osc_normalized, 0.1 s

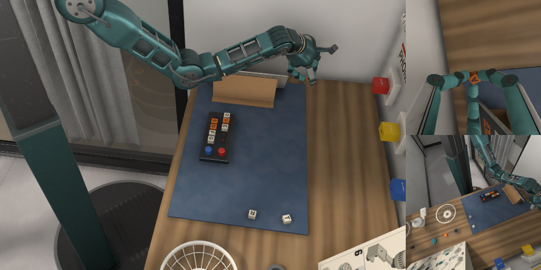R 687 -170 77, 36 -11 -93, -92 -19 -34, 18, tips 0 -17 152, 15 9 152, -16 9 152. Base. Camera -122 -846 932, 34 57 -75, 85 -53 -1

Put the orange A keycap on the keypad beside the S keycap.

[0.014, -0.111, 0.068, -0.117, -0.125, 0.059, 0.96, 0.000, 0.000, 0.000, 0.000, 0.000, 0.000, 0.007, -0.006, -0.004, 0.000, 0.000, 0.000]
